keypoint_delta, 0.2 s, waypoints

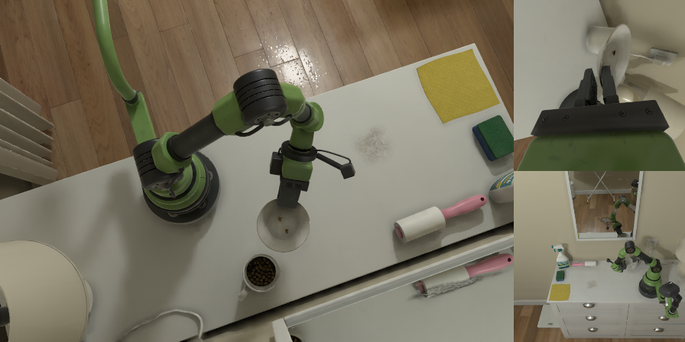R 61 883 113, -17 63 -76, -3 -77 -63, 13. Camera 1041, 0 98 19, 100 0 0

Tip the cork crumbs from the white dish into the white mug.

R487494447447499524446521537
